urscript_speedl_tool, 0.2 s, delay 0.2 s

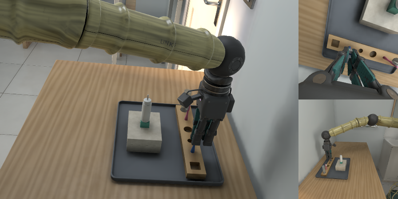R 186 505 579, 0 100 0, -2 0 100, 9. Base. Camera 582, 6 57 82, 99 -10 0

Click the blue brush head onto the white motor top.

speedl(in_tool([0.000, 0.000, -0.011, 0.00, 0.00, 0.00]), a=5)
rq_move(255)
set_base([0.000, 0.000, 0.00])
